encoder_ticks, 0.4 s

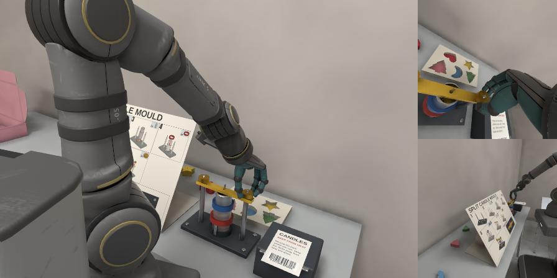R joints 43 -11 22 140 -33 19 53, 376 -150 948, -1 0 -100, 71 -70 0, 25, tips 13 19 104, 18 58 106, 4 55 106. Torso joints 525. Base. Camera -250 -199 1313, 91 22 -36, 26 -96 7
2540,1923,2299,3642,1668,2265,2650,25,13,19,104,18,58,106,4,55,106,525,0,0,2048

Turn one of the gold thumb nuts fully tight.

2540,1922,2299,3643,1669,2265,2650,5,16,53,91,17,35,96,4,45,101,525,0,0,2048
